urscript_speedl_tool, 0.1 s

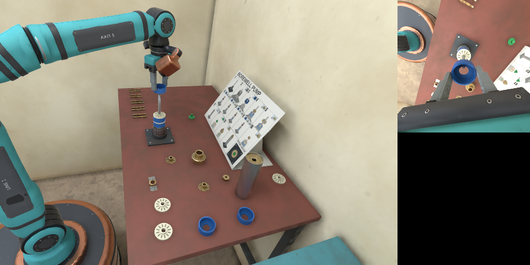R -117 365 805, 0 100 0, 57 0 82, 51. Camera 624, 6 58 81, 99 -11 0

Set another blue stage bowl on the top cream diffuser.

speedl(in_tool([0.006, 0.000, 0.081, 0.00, 0.00, 0.00]), a=5)
rq_move(147)
